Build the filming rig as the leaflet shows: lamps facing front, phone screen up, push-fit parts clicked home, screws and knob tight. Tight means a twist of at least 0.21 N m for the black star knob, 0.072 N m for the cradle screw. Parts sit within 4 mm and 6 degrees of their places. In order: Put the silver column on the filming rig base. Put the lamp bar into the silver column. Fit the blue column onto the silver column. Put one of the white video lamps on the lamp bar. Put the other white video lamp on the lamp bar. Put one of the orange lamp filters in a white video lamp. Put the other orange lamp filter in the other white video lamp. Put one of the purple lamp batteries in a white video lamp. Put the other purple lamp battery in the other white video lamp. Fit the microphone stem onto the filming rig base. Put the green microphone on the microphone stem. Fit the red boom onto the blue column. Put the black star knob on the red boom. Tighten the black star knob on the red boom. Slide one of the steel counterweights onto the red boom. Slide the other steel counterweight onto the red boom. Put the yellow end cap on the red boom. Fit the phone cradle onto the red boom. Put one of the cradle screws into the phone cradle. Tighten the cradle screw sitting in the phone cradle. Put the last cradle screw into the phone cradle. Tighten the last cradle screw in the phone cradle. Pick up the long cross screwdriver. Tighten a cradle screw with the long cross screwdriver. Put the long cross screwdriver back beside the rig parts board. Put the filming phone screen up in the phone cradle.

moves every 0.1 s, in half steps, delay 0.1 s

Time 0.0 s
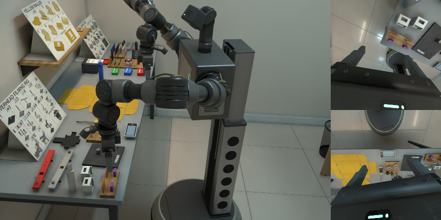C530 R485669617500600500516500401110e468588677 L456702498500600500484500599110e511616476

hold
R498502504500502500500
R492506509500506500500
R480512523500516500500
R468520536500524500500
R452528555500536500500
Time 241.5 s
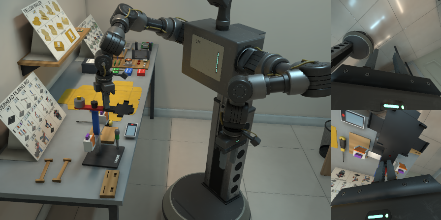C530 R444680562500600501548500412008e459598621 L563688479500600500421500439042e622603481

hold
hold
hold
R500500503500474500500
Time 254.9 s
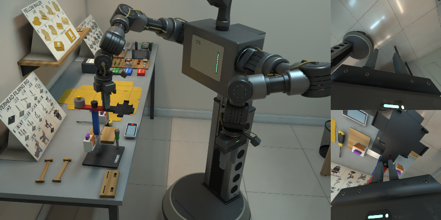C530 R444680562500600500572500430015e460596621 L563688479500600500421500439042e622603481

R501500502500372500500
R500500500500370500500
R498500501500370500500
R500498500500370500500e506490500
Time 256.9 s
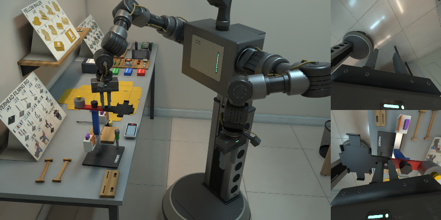C530 R444680562500600500409500458015e463591621 L563688479500600500421500439042e622603481

R500500500500396500485
R500500500500442500500
hold
hold
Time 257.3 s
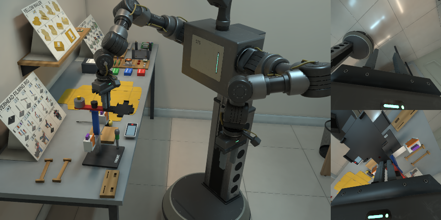C530 R444680562500600500447500415008e464590621 L563688479500600500421500439042e622603481

R500500500500528500500
R500500500500572500500
R500500500500612500500
R500500500500628500500
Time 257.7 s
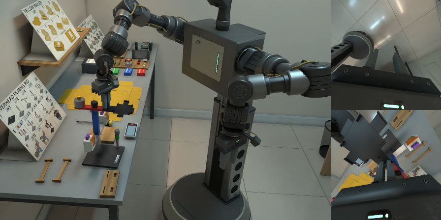C530 R444680562500600500425500434007e462593621 L563688479500600500421500439042e622603481

R500500500500630500500
R500500500500630500500e490520501
R501500502499630498500e494508500
R501500502500630500500e498502501
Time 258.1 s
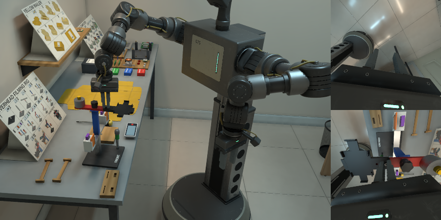C530 R444680562500600500401500515007e460597621 L563688479500600500421500439042e622603481

R501500502500628500500e498502501
R503498500500628500500e500500500
R503498500500630500500e502498499
R503498500500630500500e502498499
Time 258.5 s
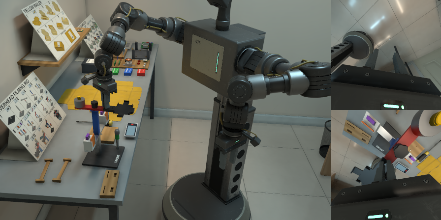C530 R444680562500600500447500585007e460597621 L563688479500600500421500439042e622603481

R503498500500630500500e500502500
R504498499500630500500e501500502
R504498499499628498500e500500497
R503498497499630498500e502498499
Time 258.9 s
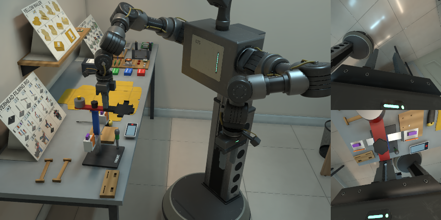C530 R444680562499600500531500595007e460597621 L563688479500600500421500439042e622603481

R503498497499628498500e500500497
R503498497500628500500e502500499
R503498497500630500500e500500500
R502498496500630500500e503498500
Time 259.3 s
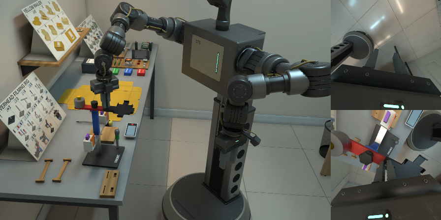C530 R444680563500600500592500538007e460597621 L563688479500600500421500439042e622603481

R502498496500630500500e501500502
R502498496498630501500e500500500
R502498496498628501500e497502503
R502498496498630501500e497502503
